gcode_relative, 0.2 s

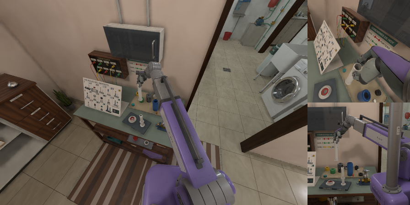R 650 329 355, -13 32 -94, 93 37 0, 21, tips 15 28 122, 24 63 123, 6 65 122, -8 28 65, -16 31 56. Base. Head 4 49. Camera 34 177 863, 65 4 -76, 7 -100 0

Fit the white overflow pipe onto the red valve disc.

G91 G1 X-29.5 Y23.9 Z-22.9 A-0.4 B-0.3 C4.5 S6.3
